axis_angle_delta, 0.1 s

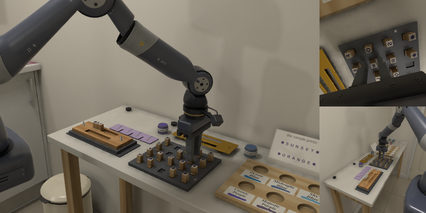R 538 -305 40, 0 0 -100, -99 -14 0, 26. Camera -95 -801 493, 66 66 -36, 71 -70 1

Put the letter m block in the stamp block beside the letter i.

position: 0.0 0.1 -0.7; rotation: -0.85 -0.52 -0.09 0.2
